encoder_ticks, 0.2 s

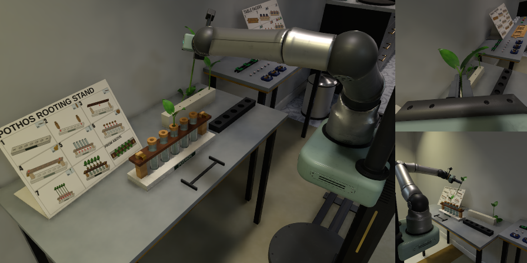R joints -95 57 -88 104 -7 39 -91, 556 173 1169, 66 -64 -39, -74 -64 -21, 4. Torso joints 538. Camera -62 992 1523, 49 -66 -57, -80 -60 0
966,2691,1048,3233,1968,2496,1013,4,538

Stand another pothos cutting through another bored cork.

969,2746,1046,3129,1958,2628,1028,0,539
